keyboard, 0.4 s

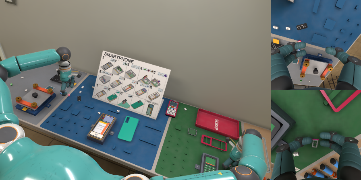R 549 882 513, 0 100 2, 87 -1 49, 18, tips 0 -18 129, 12 17 130, -12 17 130. L -310 773 856, -2 100 -4, -8 -4 -100, 47, tips 0 33 130, 12 -32 131, -12 -32 131. Base. Camera 881, 6 65 76, 100 -9 0

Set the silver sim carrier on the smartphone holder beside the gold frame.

R> r2 w1 x13 thumb 0 4 -1 index 0 -6 0 middle 0 -5 -1
